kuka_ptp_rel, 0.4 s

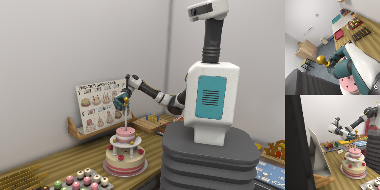R joints 21 43 102 118 -93 25, 394 -208 346, -64 72 -28, 77 63 -12, 5, tips 15 34 124, 23 54 125, 6 55 125, -10 43 55, -22 42 51. Torso joints 445. Base. Camera 69 837 691, 21 -95 -25, -97 -23 4

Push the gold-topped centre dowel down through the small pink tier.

PTP_REL {A1 -2.05, A2 -2.75, A3 -3.02, A4 -3.26, A5 -1.22, A6 -4.47}
GRIP(0.0)
